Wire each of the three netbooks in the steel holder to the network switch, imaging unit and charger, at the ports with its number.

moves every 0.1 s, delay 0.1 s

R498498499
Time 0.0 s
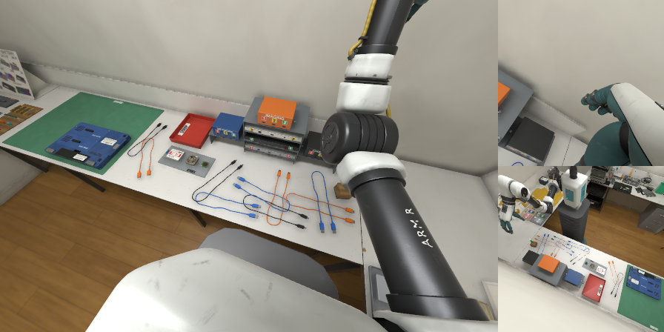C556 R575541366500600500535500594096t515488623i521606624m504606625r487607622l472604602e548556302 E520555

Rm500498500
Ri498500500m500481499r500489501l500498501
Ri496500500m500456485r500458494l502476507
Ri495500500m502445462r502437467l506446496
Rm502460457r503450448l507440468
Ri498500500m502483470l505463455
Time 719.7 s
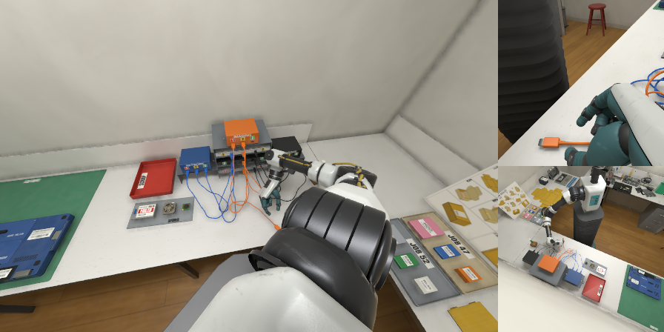C548 R527670335528578444411500455018t515524624i515570625m506544574r490541566l479539560e573596317 E450548

R499510498
hold
hold
R499498499
hold
R500499498
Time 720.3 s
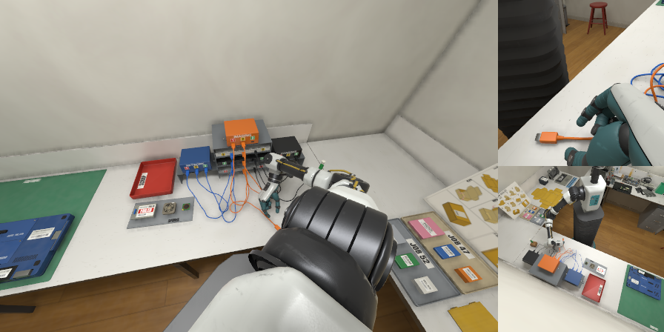C548 R526674334528578444411500454018t515524624i515570625m506544574r490541566l479539560e569602314 E450548

R502504492500501500500
R504509485500502500500
R505512481500502500500
R506512481500502500500
R504511485
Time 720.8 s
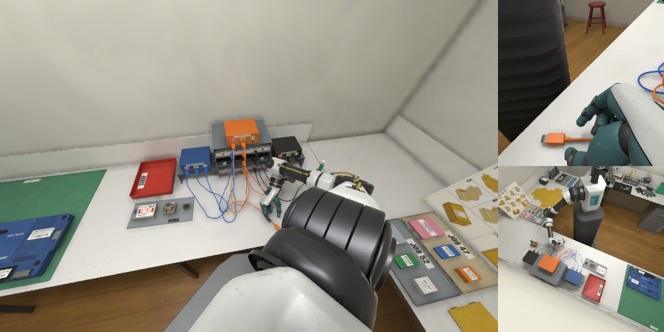C548 R528678329527578443410500456018t515524624i515570625m506544574r490541566l479539560e572602312 E450548

R502510489
R501508493
R500506496
R499503499
hold
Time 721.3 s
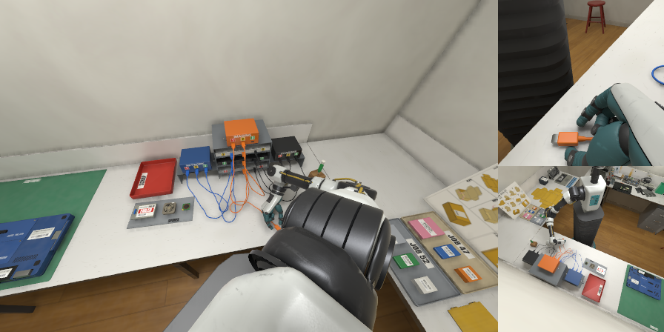C548 R530683324527578443410499457018t516524624i515570625m506544574r490541566l479539560e573604308 E450548

hold
hold
Ri499500500
Rt498505500i499496500
Rt499505500
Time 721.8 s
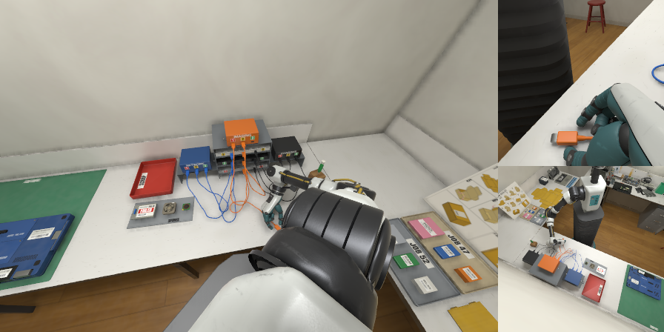C548 R530683325527578443410500457018t516524624i515569625m506544574r490541566l479539560e573605309 E450548

Ri500495500
Rt499504500i500494500
R500500499t499504500i500494500
Rt499504500i500493500
Rt499504500i501492499
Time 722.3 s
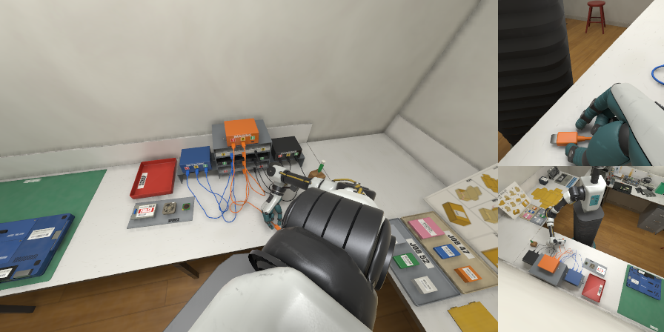C548 R529683324526578443410499457010t516529624i515565626m506544574r490541566l479539560e573605309 E450548

Rt499504500i501492499
Rt499501500i500496499
Rt499506498i501491497m500500499r500500499l500500499
R500500499t500512496i502486495m500500497r500500497l500500497
Rt500514495i502484494l501500497
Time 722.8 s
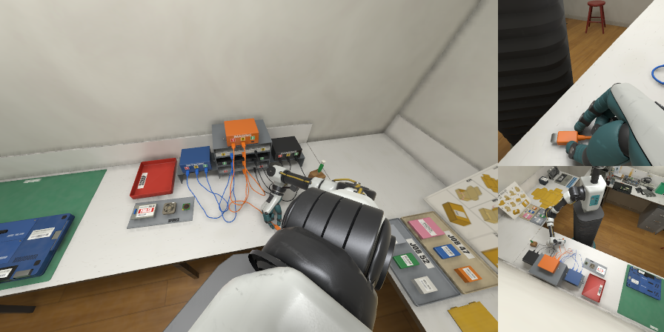C548 R530683324526578443410499457006t516532625i515561626m506544574r490541565l479539560e573604309 E450548

R500499499t500515495m500500497r500500497
R499496499t500514496m500500497r500500497l501501497
R499494499m500500497
Rt500512496i502488496m500500497r500500497l500500498
Rt500508498i501492498m500500497r500500497l500500498
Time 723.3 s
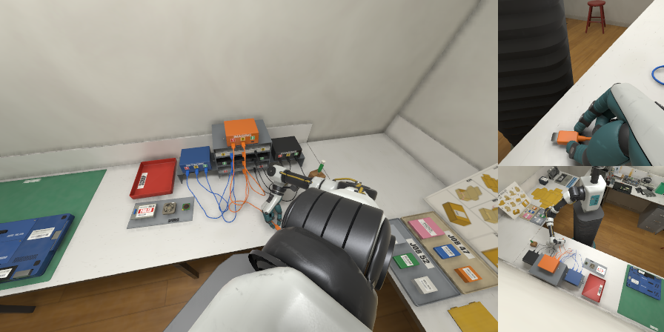C548 R530683324527578443410499457005t516532624i516559625m506544569r490540561l479540555e573604309 E450548

Rt500507498i501494498m500500497r500501498
Rm500500497l500501499
Ri501493498r499502499
hold
R499498500
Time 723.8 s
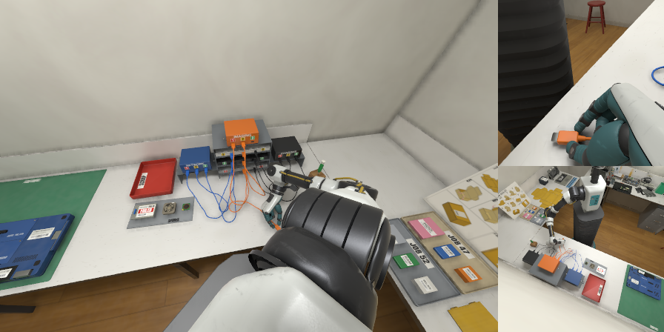C548 R530682324527578443410499457005t516532624i516560626m507544565r490542558l479540553e574603309 E450548

R499498501
hold
hold
R499498499
R499493499t500508498i501491498
R499488499t500509498l500501499
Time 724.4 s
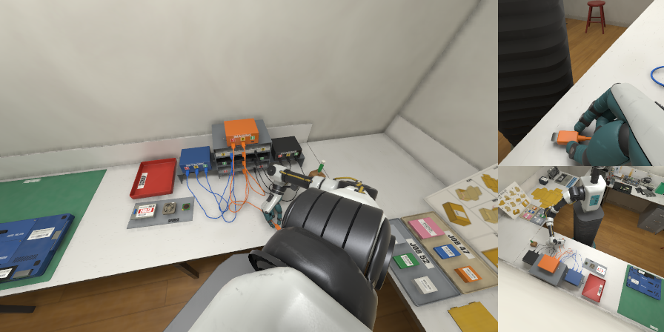C548 R530682325526578443410499457005t516532624i515560626m507544564r490542558l479541553e573603309 E450548

R497482499500499499500m500501499r500501499
R495478499499498499500
R493474500499498499500l500500499
R492474500498497498500
R492476499498497498500
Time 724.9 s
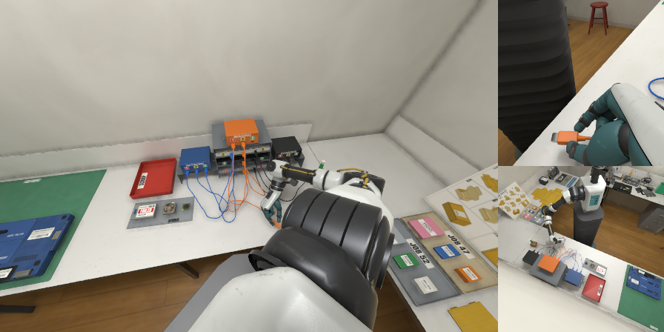C548 R528673324529577443411500455006t516532624i515560626m507545563r490543557l478542552e577596313 E450548

R492480499498497498500
R494485499499498499500
R495490500499498499500
hold
hold
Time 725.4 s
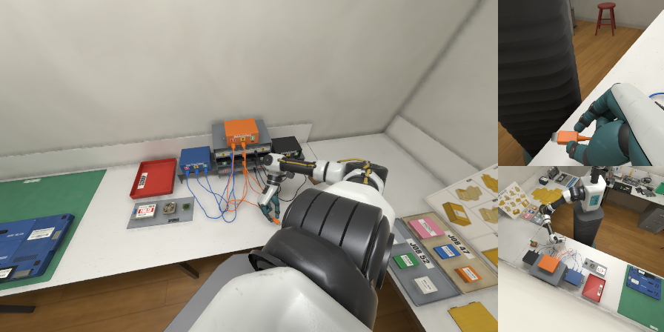C548 R525665324534575443413501451006t516532624i515560626m507545563r490543557l478541551e577592316 E450548

hold
R499498499
B500500499
B503504491
B507510476
